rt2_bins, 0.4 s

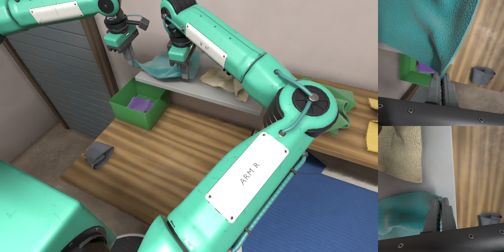R 637 -83 414, 15 0 -99, -99 -7 -15, 4. L 631 131 416, 15 0 -99, -99 1 -15, 4. Base. Camera 119 -328 808, 60 27 -75, 41 -91 -1

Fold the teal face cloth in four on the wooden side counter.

0 85 129 131 128 123 116 255 84 128 129 127 123 128 244 128 128 128
